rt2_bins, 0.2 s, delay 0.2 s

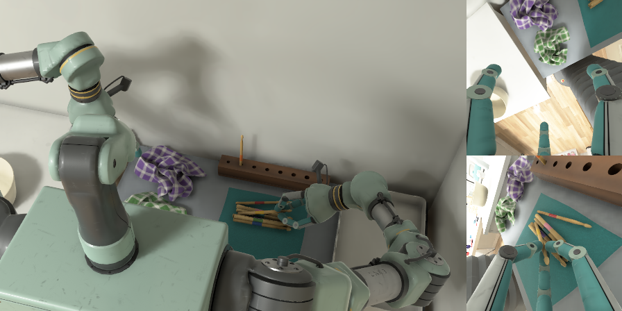R 504 -175 56, 2 79 -61, -1 -61 -79, 6, tips 0 -12 146, 9 5 146, -10 6 146. L 397 218 317, 0 0 -100, 0 -100 0, 142, tips 0 82 147, 71 -41 147, -71 -41 147. Camera -302 -239 1205, 63 15 -76, 24 -97 0

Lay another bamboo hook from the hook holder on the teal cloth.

0 128 127 123 128 128 128 250 128 128 128 128 128 128 127 128 129 128 128 128 128 128 128 0 128 128 128 128 128 128 128 128 128
